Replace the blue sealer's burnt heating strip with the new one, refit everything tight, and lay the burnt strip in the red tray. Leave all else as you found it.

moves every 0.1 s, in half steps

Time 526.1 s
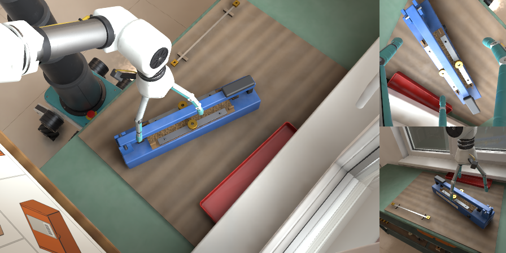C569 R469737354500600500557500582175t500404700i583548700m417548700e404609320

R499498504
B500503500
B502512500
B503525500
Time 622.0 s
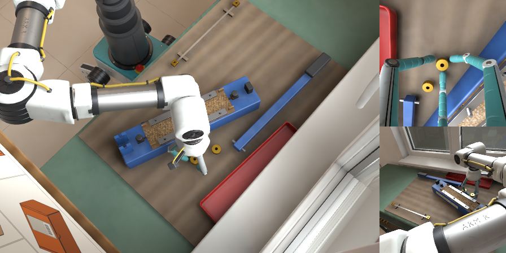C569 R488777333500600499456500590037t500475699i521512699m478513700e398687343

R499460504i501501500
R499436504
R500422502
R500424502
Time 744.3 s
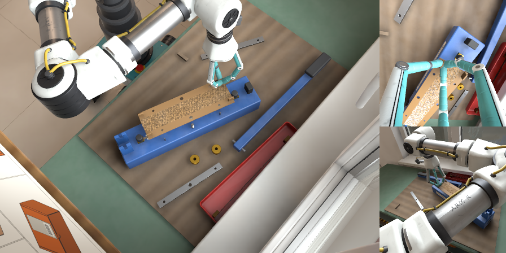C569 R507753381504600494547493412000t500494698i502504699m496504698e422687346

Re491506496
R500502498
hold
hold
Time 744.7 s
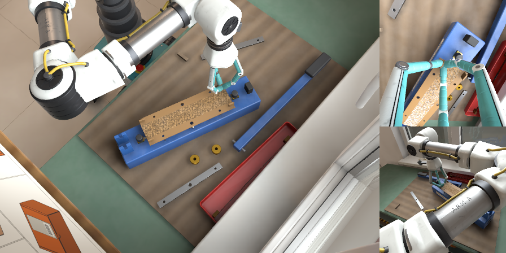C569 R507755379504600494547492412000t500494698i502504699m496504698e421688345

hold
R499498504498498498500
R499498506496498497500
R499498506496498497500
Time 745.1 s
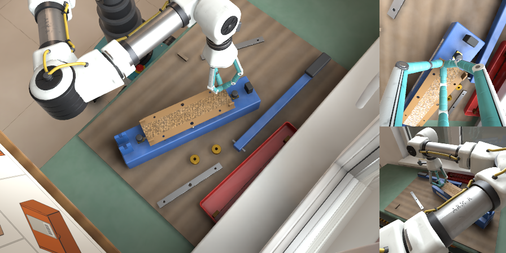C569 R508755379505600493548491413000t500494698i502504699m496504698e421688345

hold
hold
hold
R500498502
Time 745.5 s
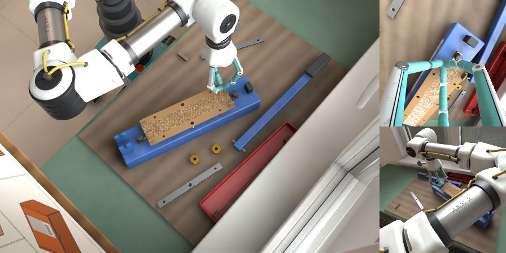C569 R508755379506600492548490413000t500494698i502504699m496504698e421688345

R500502502
R500508502
R500510502502500500500
R500510502
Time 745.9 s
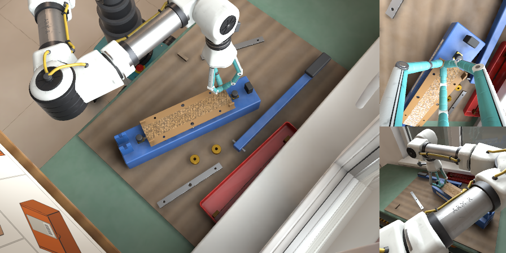C569 R508757379506600492548490413000t500494698i502504699m496504698e421688345

R500510502
R500510502
R499512504
R499512504
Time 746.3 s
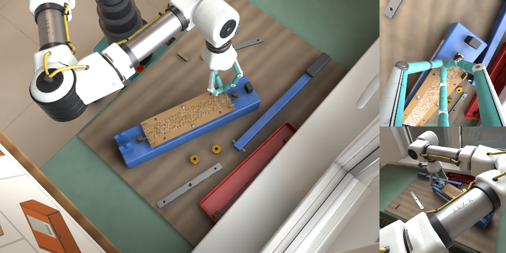C569 R508759379506600493548491413000t500494698i502504699m496504698e421690345

R499512504
R500510502
R500510502
R500510502
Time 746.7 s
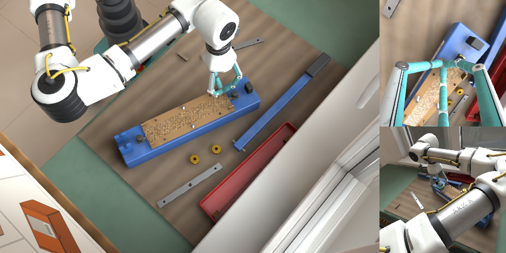C569 R508761379506600493548491413000t500494698i502504699m496504698e421691345

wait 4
Rt500519492i476485487m523486488
Rt500501500i500500501m500500501
Rt500499500i501500500m499500500
Rt500499500i501500500m499500500
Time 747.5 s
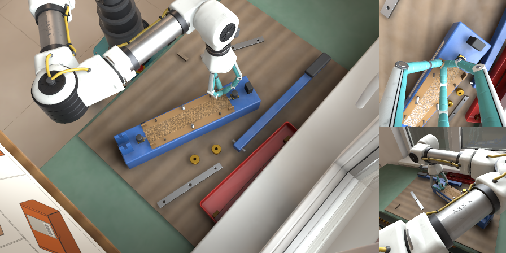C569 R508762379506600493548491413003t500492698i504506700m494506699e421691345

Rt500499499i501500499m499500499
Rt500498499i502500499m499500499
Rt500493501i509503500m495502500
Rt500491501i510503500m494502500
R499494504t500494502i507502501m495502501
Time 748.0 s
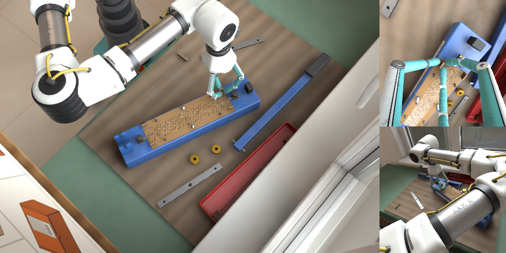C569 R508762379506600493548491413015t500485699i512508699m489507699e421691345

R499480504t500500501
R499464504m499500501
R500454502t500501500i500499500
R500454502
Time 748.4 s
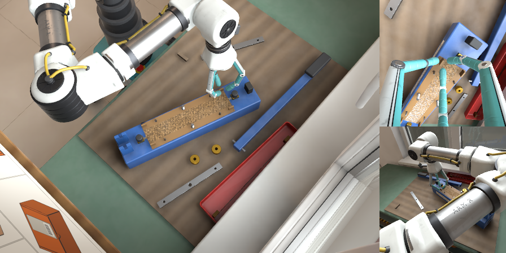C569 R508758379506600493548491413019t500484699i514509700m487508700e421690345

R500468502
hold
hold
hold
hold
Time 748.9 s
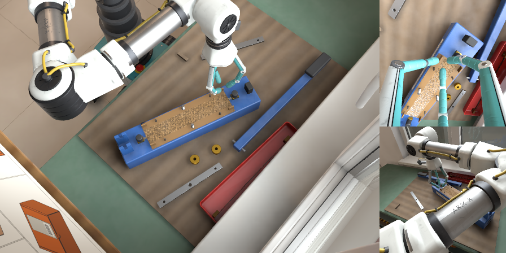C569 R508754379506600493548491413019t500484699i514508700m487508700e421688345

Rt500495501i504502501m495503501
Rt500474506i522513506m477513506
Rt500446505i547527505m453527505
Rt500437500i559534499m441534499
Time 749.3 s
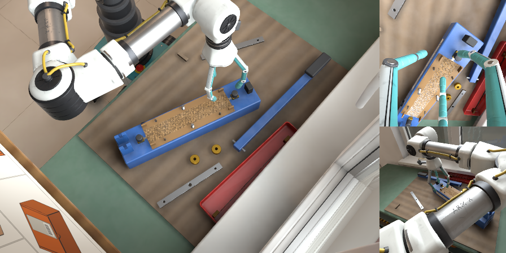C569 R508754379506600493548491413099t500443706i548527706m453528706e421688345

Rt500448494i547527494m453527494
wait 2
Ri502501499
hold
R497490493t500506500i495497500m505497500
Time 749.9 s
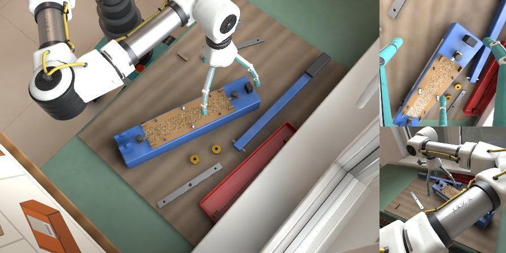C569 R508754379506600493548491413175t500404700i583548700m417548700e421688345

R491478476498498500500t500512500i490494500m510494500e478488497
R481466445496498499500t500512500i490494500
R469460412494496499500t500511499i491495499m509495499
R461464385494496499500t500511500i491495500m509495500
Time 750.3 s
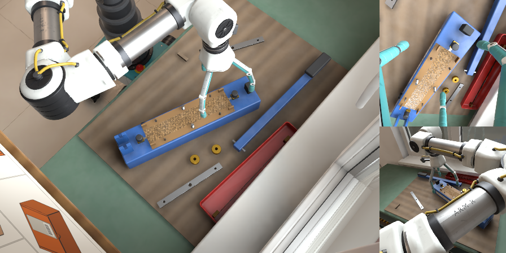C569 R505750371506599492549490414152t500418700i572541700m428542700e415686344

R458470369495496497500t500512500i490495500m509495500
R455480364495496497500t500513500i490494500m510494500
R453490361494496499500t500512500i490494500m509494500e430516493
R453502361492496498500t500512500i490494500m509494500e433514496
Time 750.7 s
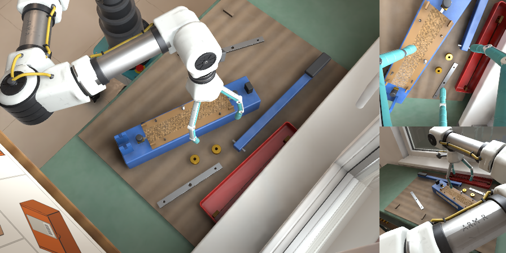C569 R498746348508599489551487415122t500434699i559534700m441534700e403688342

R455512362492496498500t500512500i490494500m510494500
R457530366492496498500t500512500i490494500m510495500
R457550373492494498500t500512500i490494500m510495500
R464574388t500512499i490494500m510494500
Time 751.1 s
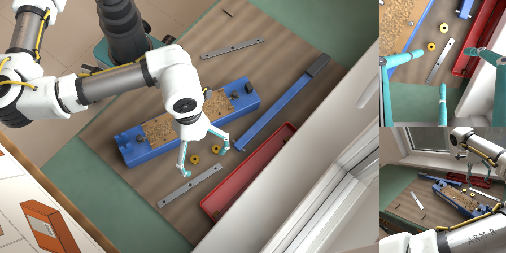C569 R491751325509599487553484417093t500450699i546527700m452528700e393692342

R470596410494496499500t500512489i490494498m510494500
R480598441t500512479i490494488m510494493e480530500
R489588467t500512471i490494478m511494481
R495558487496500497500t500511479i489494471m510494471
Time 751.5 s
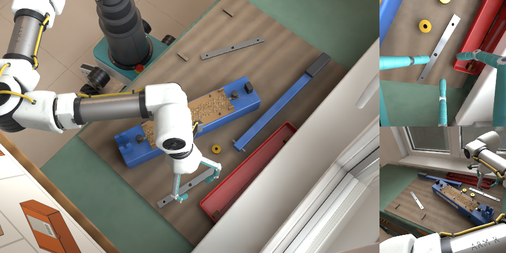C569 R487767312510598485555482418059t500467678i531518688m467519692e390697342

Rt500504490i491495480m509495476
Rt500503498i497499490m502499487
R499498504i498499498m503499496
Rm499500499
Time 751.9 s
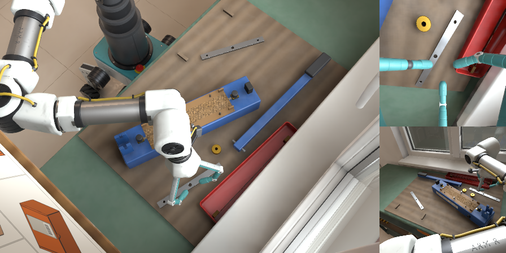C569 R487771312511598484555481418043t500473668i524514668m475515668e389698342

Rt500504498i494496498m504498498
Rt500501500i499500500m502499500
Rm502499500
Rt500498501
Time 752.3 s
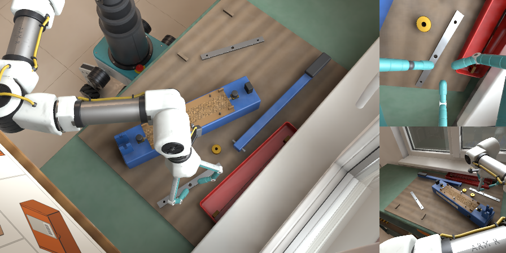C569 R487771312511598484555480418038t500475667i521513667m477513667e389698342

hold
Ri501500500
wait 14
R500516502
R500534500
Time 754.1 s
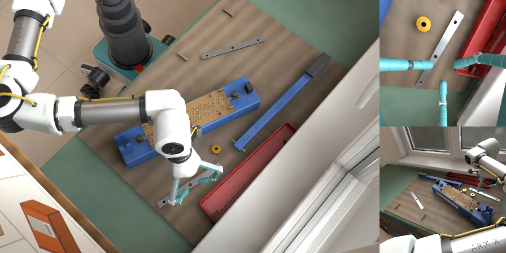C569 R487772312511598484555480418039t500474668i523513667m477513667e389699342

R500552500
R500556502500502500500
R500556502
R499552504
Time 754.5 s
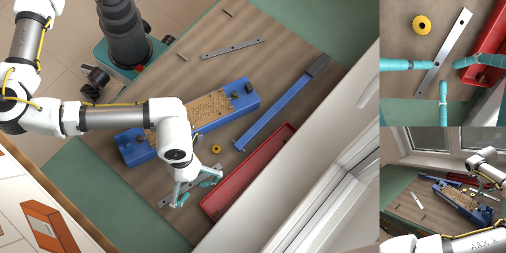C569 R487782311511598484554481418039t500474668i523513667m477513667e389702342

R500536502
hold
hold
Rt500502501i498499500m502499500
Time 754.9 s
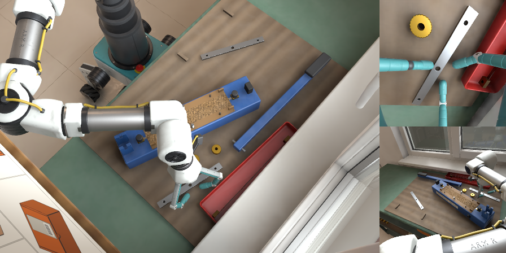C569 R487785311511598484554481418039t500475667i523513667m478513667e390703342

Rt500504501i496497500m504497500
hold
Rt500504501i496498500m504497500
Rt500504501i496498500m504498500
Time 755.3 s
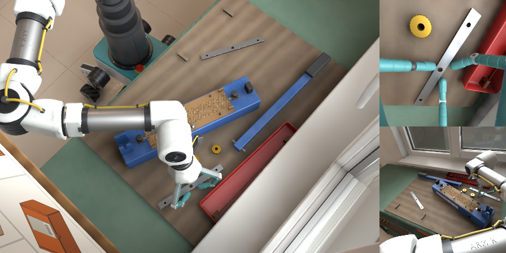C569 R487785311511598484554481418027t500481667i518510667m482510667e390703342

Rt500504501i496498500m504498500
Rt500501500i496498500m504498500
Rt500499500i496497500m504497500
Ri496497500m504497500
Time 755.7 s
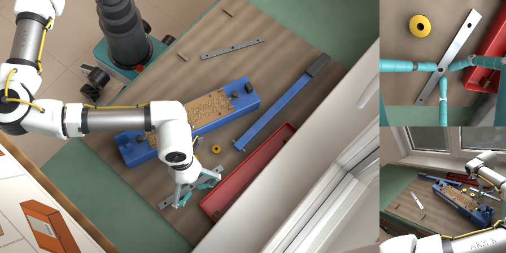C569 R487785311511598484554481418021t500481667i514509668m486509668e390703342

Ri496497500m504497500
Ri496497500m504497500
Ri496496500m504496500
Ri496496499m504496499
